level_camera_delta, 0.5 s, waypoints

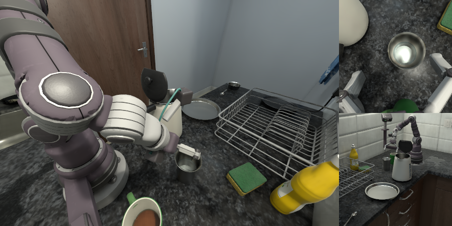R 17 237 172, 34 84 42, 87 -12 -47, 92. Camera 401, 0 60 80, 100 0 0

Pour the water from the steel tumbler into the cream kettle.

R498531480530531492500
